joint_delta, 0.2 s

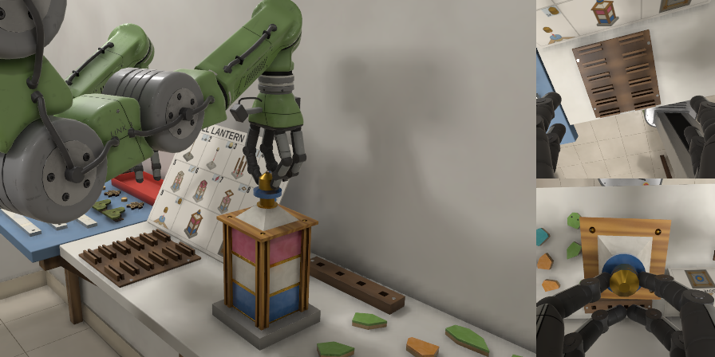R joints -31 14 74 26 119 149 46, 512 67 275, 0 0 -100, -26 97 0, 23, tips 19 -20 147, 18 19 147, -18 8 143, -18 -7 143. L joints 36 -37 90 64 72 -161 125, 359 402 224, 0 0 -100, 0 -100 0, 126, tips 18 74 147, 18 -74 147, -18 -74 147, -18 74 147. Torso joints 837. Base. Camera 79 -736 561, 44 84 -30, 89 -46 1

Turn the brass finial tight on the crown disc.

R508488508507492508755485t500507498i500490497m500502501r500498501 L500501497502499501499500 B500500500
